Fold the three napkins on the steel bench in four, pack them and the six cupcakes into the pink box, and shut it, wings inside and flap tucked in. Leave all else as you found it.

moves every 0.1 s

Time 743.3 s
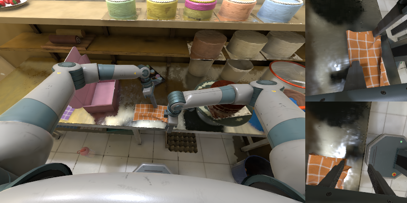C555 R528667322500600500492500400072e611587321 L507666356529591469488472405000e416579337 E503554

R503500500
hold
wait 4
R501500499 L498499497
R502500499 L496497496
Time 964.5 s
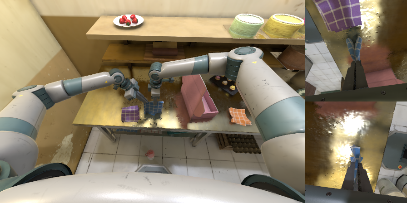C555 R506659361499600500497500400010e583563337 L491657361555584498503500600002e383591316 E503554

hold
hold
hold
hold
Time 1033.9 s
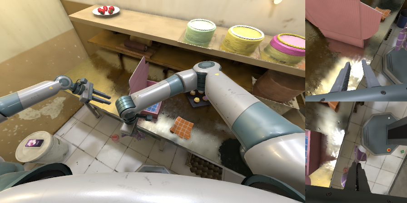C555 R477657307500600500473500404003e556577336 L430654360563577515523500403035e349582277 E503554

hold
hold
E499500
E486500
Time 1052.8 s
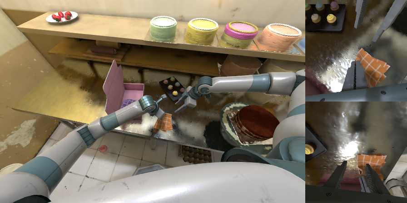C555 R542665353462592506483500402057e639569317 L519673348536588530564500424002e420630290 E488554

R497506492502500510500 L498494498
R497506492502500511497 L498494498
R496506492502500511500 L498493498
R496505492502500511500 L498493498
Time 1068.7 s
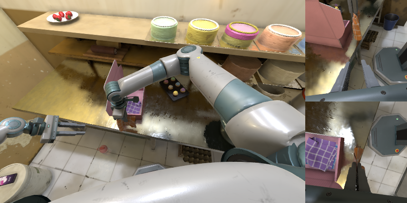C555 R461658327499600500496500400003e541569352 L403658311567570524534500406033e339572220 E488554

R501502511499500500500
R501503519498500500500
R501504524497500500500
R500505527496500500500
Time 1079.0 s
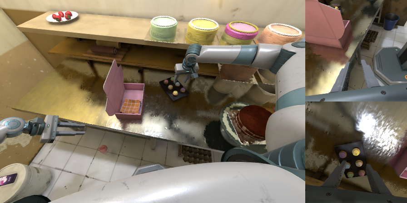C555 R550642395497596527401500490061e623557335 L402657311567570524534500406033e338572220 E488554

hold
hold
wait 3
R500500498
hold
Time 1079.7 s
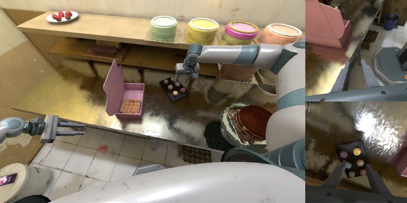C555 R550642395497596528400500492061e624557334 L402657311567570524534500406033e338572220 E488554

R500500499
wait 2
R501501499 L501501499
R501507499e497505502 L501506499e500507503
R501515499e497514502 L501515499e500516503
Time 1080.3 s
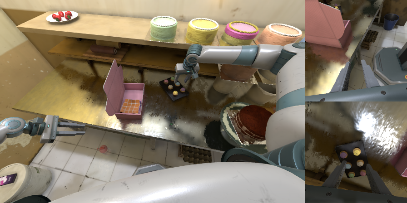C555 R550642395497596528400500492061e624557334 L402657311567570524534500406033e338572220 E488554

R500524499e497524502 L501524499e500525503
R500531499e497531502 L500532499e501532502
R500533499e497532502 L500533500e501533503
R501532499e498531501 L500531499e501532502
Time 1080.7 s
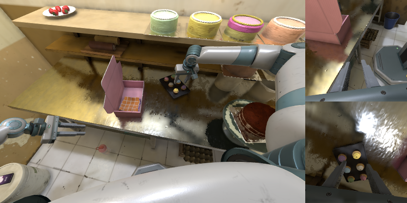C555 R550643395497596527400500492061e623557335 L402659311567570524534500406033e339573220 E488554

R501528499e498529501 L501528499e501530502
R501525499e498526501 L501524499e501527501
R501520499e498522501 L501520499e500524502
R501520499e498523501 L501520500e500524501
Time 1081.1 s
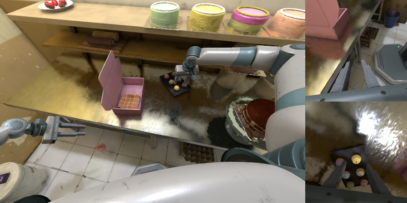C555 R550645395497596527400500492061e623558335 L402660311567570524534500406033e339573220 E488554

R500518499e499522501 L501519499e500523501
R501514499e499519501 L501514499e500520500
hold
hold
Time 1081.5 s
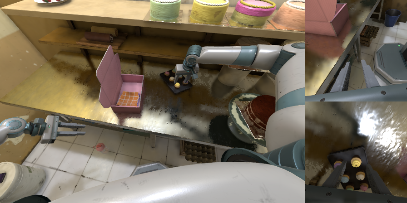C555 R550643395497596528400500492061e624557334 L403658311567570524534500406033e339573220 E488554

hold
hold
hold
hold
R500504501
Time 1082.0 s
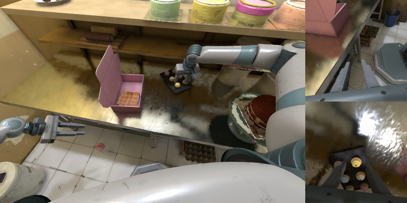C555 R550642395497596528400500492061e624557334 L402658311567570524534500406033e338572220 E488554

R500507503
R499512505
R499515507500500500497
R499516508
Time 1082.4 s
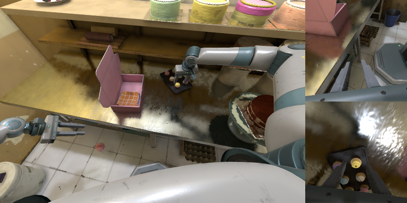C555 R550646397497596527400500492060e622559335 L402658311567570524534500406033e338573220 E488554

R500516508
R500516507
R500517505
R500517505
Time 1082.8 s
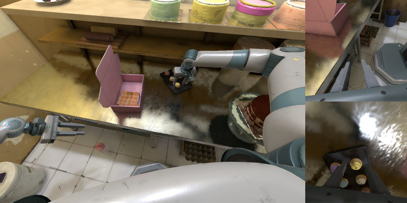C555 R549652399497596527400500492058e620562337 L402658311567570524534500406033e338572220 E488554

R500517504
R500517504
R500515503
R500513502
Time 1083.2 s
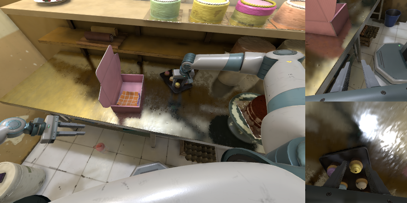C555 R549658401497596527400500492058e618565337 L402658311567570524534500406033e338572220 E488554

R501510502
hold
hold
hold
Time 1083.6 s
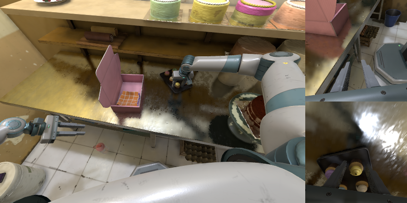C555 R549660402497596527400500492058e617567337 L402658311567570524534500406033e338572220 E488554

hold
R501499499500500500497
R501499499500500500496
hold
R501499499500500500497
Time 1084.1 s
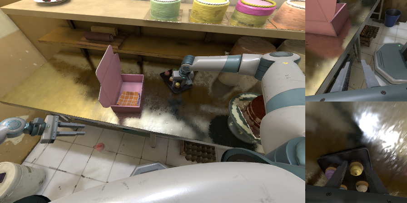C555 R549660402498596527400500492054e617567337 L402658311567570524534500406033e338572220 E488554

hold
R500500499500500500497
hold
R500500499500500500497
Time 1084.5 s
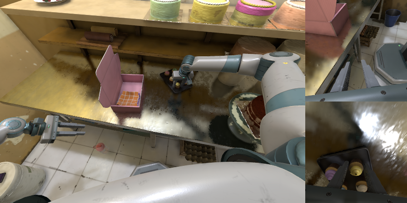C555 R549660402498596527400500492048e617567338 L402658311567570524534500406033e338572220 E488554

R501499499
R501499499500500500497
hold
hold
hold
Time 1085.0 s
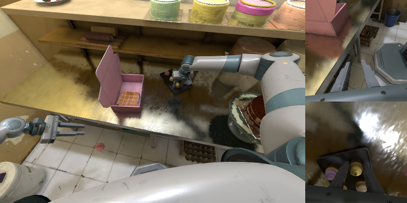C555 R549661401498596527400500492043e617567338 L402658311567570524534500406033e338572220 E488554

hold
R501496499500500500497
R501492498500500500496e499494502
R501487497500500500509
R501485496500500500497
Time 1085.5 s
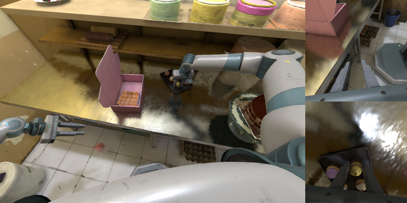C555 R549658401498596527400500492041e617565338 L403658310567570524534500406033e338572220 E488554

R500484495500499500496
R500483495500499500509
R498482494500498500500
R495483493500496500500
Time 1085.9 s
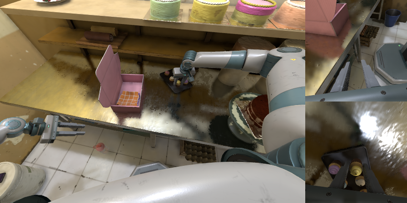C555 R549652400497596527400500490042e619562337 L402658311567570524534500406033e338572220 E488554

R490483492500492500500
R485482491500488500500
R479481490500484500500
R475481490500481500500
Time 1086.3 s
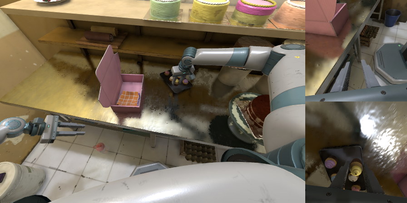C555 R543647397494596527403500476041e619560337 L402658311567570524534500406033e338572220 E488554

R471483490500479500500e489491508
R469484492500478500500e487492509
R466487494500478501500e483493511
R464489496500479501500e479494513
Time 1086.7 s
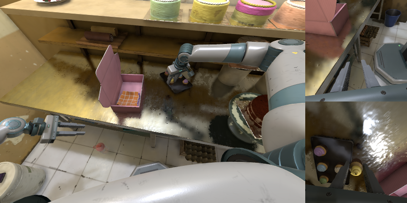C555 R533642394487596524412500452041e616557340 L402658311567570524534500406033e338572220 E488554

R458490499500480501509e472497516
R451490501500480500500e465498519
R444491503500479500500e457501521
R439492505500478500500e453499521
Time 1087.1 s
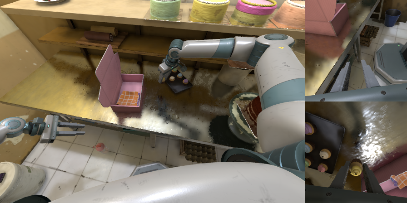C555 R516639395482596520426500433041e606556345 L403657311567570524534500406033e338572220 E488554

R436492506501478501500
R435493506501479501500
R436493506501479501500
R438494506500480500500
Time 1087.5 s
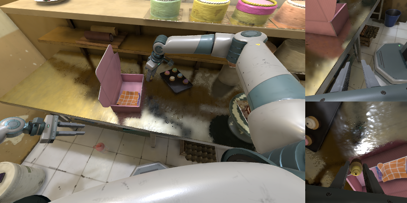C555 R494636397477596515446500416041e588556352 L403657310567570524534500406033e339572220 E488554

R443496506500481500500e444503511
R447498505501482500500
R452500504501482501500
R454500503501482501500
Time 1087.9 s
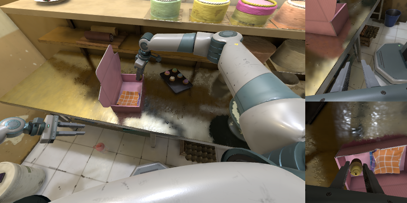C555 R476636399475596509465500406041e570557355 L403657310567570524534500406033e339572220 E488554

R456501503500482501500
R457501503501482500500
R461503502501484500500
R464504502501486500500
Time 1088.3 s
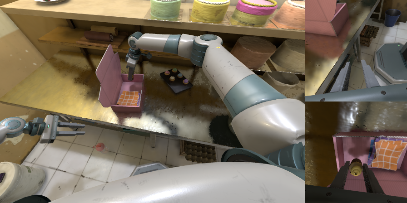C555 R461637400473596504485500401041e554560354 L403657310567570524534500406033e339572220 E488554

R471505502500490501500e460507495
R477505502500494501500e466505495
R483508502501497500500
R487513501501499500500
